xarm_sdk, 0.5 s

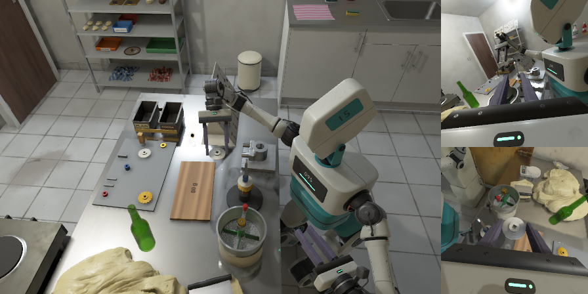R 447 -218 314, 27 64 -72, 92 -38 1, 65. L 361 230 328, -5 -100 -7, -98 6 -18, 32. Base. Camera 781 549 1210, -29 -63 -72, -90 44 -3
right.set_servo_cartesian([447.1, -218.2, 313.9, 179.2, -44.1, 68.1])
right.set_gripper_position(435)
left.set_servo_cartesian([361.3, 229.6, 327.9, -111.6, -79.1, -161.8])
left.set_gripper_position(211)
base.move(0.0, 0.0, 0.0)

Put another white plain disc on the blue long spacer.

right.set_servo_cartesian([354.9, -205.5, 313.8, 180.0, -44.2, 85.1])
right.set_gripper_position(369)
left.set_servo_cartesian([361.3, 229.7, 328.0, -111.6, -79.1, -161.7])
